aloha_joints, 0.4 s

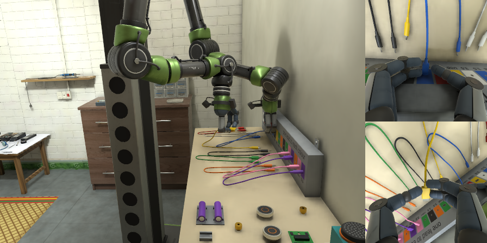R joints -43 -22 110 -13 -103 -25, 279 -56 900, 22 29 -93, 32 88 35, 8, tips 0 -15 128, 12 8 130, -12 12 130. L joints -33 9 70 -33 -107 -53, 424 68 858, -1 5 -100, -10 99 5, 16, tips 0 18 130, 12 -17 131, -12 -14 130. Torso joints 801. Base. Camera 320 -1067 1225, -21 94 -27, 98 20 -5
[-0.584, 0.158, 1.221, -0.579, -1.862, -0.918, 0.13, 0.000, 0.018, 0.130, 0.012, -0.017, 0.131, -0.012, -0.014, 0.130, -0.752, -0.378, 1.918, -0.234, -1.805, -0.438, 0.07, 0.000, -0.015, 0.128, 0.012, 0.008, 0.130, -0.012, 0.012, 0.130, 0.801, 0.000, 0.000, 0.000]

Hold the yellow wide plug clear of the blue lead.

[-0.586, 0.154, 1.239, -0.563, -1.890, -0.912, 0.13, 0.000, 0.016, 0.129, 0.012, -0.015, 0.131, -0.012, -0.019, 0.131, -0.751, -0.377, 1.917, -0.234, -1.805, -0.439, 0.00, 0.000, -0.011, 0.126, 0.012, 0.005, 0.128, -0.012, 0.007, 0.128, 0.801, 0.000, 0.000, 0.000]
